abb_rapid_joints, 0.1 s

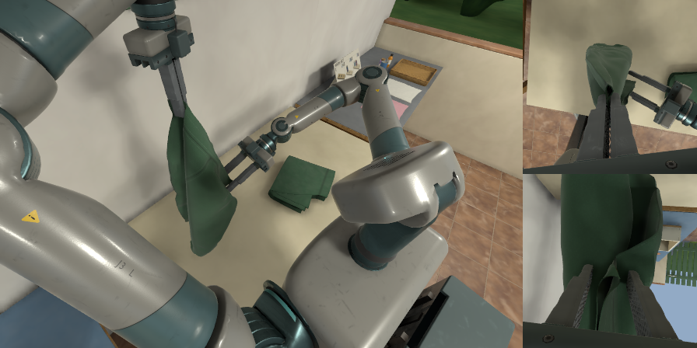R joints 110 44 -119 127 -19 11 107, 483 24 358, 0 91 -40, -100 0 0, 46. L joints 141 22 -101 81 137 -106 93, 509 101 649, -3 -2 -100, 52 -85 0, 3. Torso joints 766. Base. Camera 58 263 955, 48 -45 -75, -64 -77 5
T_ROB_R: MoveAbsJ [110.1,43.8,-118.9,126.8,-18.6,11.0,107.3], vmax, fine, tool0;
T_ROB_R: g_MoveTo 45.5;
T_ROB_L: MoveAbsJ [140.6,22.2,-100.9,80.9,136.9,-105.8,92.9], vmax, fine, tool0;
T_ROB_L: g_MoveTo 3.2;
Set_torso [766.3];
Set_base [0.0,0.0,0.0];

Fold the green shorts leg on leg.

T_ROB_L: MoveAbsJ [140.6,22.1,-100.9,80.7,137.0,-105.9,92.9], vmax, fine, tool0;
T_ROB_L: g_MoveTo 0.0;
